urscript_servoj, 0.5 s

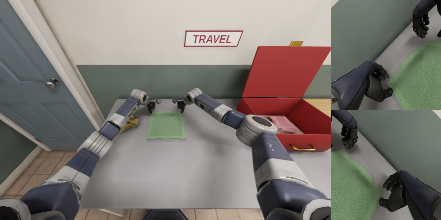R joints 17 77 -85 45 65 -47 20, 725 -113 857, 3 1 -100, 97 24 3, 30, tips 14 25 125, 21 69 125, 4 69 125, -12 70 122, -28 72 109. L joints 10 64 -48 45 36 -58 10, 723 99 855, 3 -1 -100, -97 24 -3, 30, tips 15 -25 124, 21 -69 126, 4 -69 125, -12 -70 122, -27 -72 109. Torso joints 536. Base. Head 0 42. Camera 119 0 1404, 74 0 -67, 0 -100 0
servoj([0.2966, 1.3483, -1.4899, 0.7873, 1.1369, -0.8156, 0.3451]) # right
rq_move(176) # right
set_thumb([0.014, 0.025, 0.125]) # right
set_index([0.021, 0.069, 0.125]) # right
set_middle([0.004, 0.069, 0.125]) # right
set_ring([-0.012, 0.070, 0.122]) # right
set_little([-0.028, 0.072, 0.109]) # right
servoj([0.1691, 1.1135, -0.8422, 0.7889, 0.6284, -1.0083, 0.1764]) # left
rq_move(176) # left
set_thumb([0.015, -0.025, 0.124]) # left
set_index([0.021, -0.069, 0.126]) # left
set_middle([0.004, -0.069, 0.125]) # left
set_ring([-0.012, -0.070, 0.122]) # left
set_little([-0.027, -0.072, 0.109]) # left
set_torso([0.536])
set_base([0.000, 0.000, 0.0000])
set_head([0.0007, 0.7334])

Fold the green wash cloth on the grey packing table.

servoj([0.2675, 1.2857, -1.4910, 0.7183, 1.1179, -0.7476, 0.3180]) # right
set_thumb([0.015, 0.025, 0.125]) # right
servoj([0.1459, 1.0849, -0.8684, 0.7116, 0.6360, -0.9124, 0.1678]) # left
rq_move(177) # left
set_middle([0.004, -0.070, 0.125]) # left
set_torso([0.537])
set_base([0.000, 0.000, 0.0002])
